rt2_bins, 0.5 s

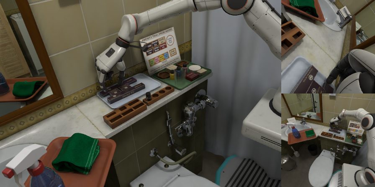R 723 378 55, 20 -3 -98, 17 98 0, 36, tips 22 27 176, 22 106 178, 9 62 105, -14 57 94, -30 55 84. Base. Camera -34 878 577, 63 -55 -55, -71 -69 -12

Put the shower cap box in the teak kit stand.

0 121 141 117 128 127 130 189 128 128 128 128 128 128 128 128 128 128 128 128 128 128 128 128 128 128
